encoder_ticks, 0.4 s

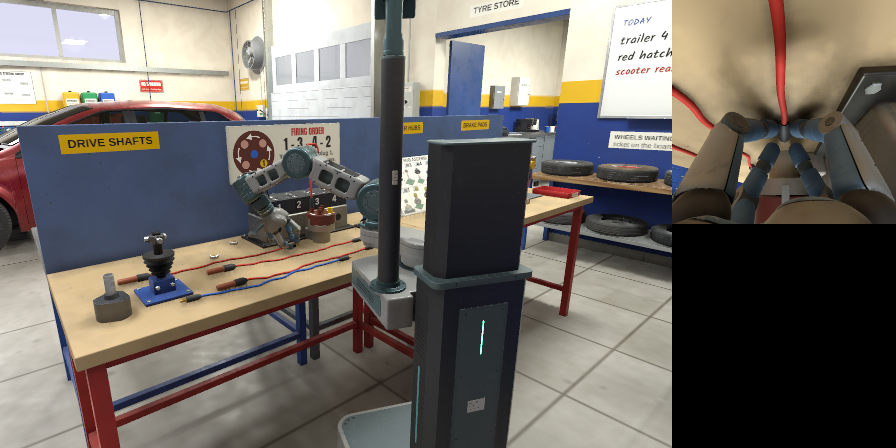R joints -34 -23 59 66 66 60 25, 561 304 25, 20 -53 -83, 86 -30 40, 25, tips 0 -22 156, 23 0 156, 0 22 157, -21 0 157. Torso joints 517. Base. Camera -951 535 500, 93 -25 -26, -26 -96 -1
1667,1782,2722,2799,2794,2729,2328,25,0,-22,156,23,0,156,0,22,157,-21,0,157,517,0,0,2048

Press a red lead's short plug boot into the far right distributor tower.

1668,1782,2725,2799,2792,2728,2330,0,0,12,134,-25,0,117,0,-23,122,24,0,121,517,0,0,2048
